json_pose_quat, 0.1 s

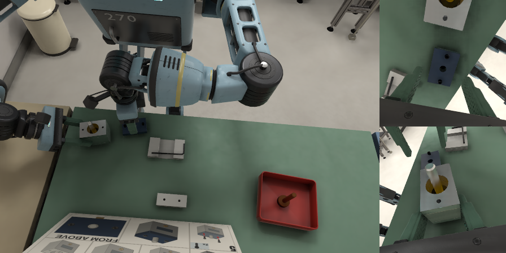R 451 -106 31, -19 80 -57, 97 24 0, 48. L 404 19 58, 1 1 -100, -97 -24 -1, 66. Base. Camera 769 176 740, -46 1 -89, -7 100 5
{"right": {"position": [0.451, -0.106, 0.031], "rotation": [0.363, -0.548, -0.697, -0.286], "gripper": 0.048}, "left": {"position": [0.404, 0.019, 0.058], "rotation": [0.006, -0.786, 0.618, -0.002], "gripper": 0.066}, "base": [0.000, 0.000, 0.000]}

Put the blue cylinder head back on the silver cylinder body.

{"right": {"rotation": [0.362, -0.548, -0.697, -0.287], "gripper": 0.038}, "left": {"position": [0.404, 0.019, 0.051], "rotation": [0.006, -0.784, 0.621, -0.002]}}
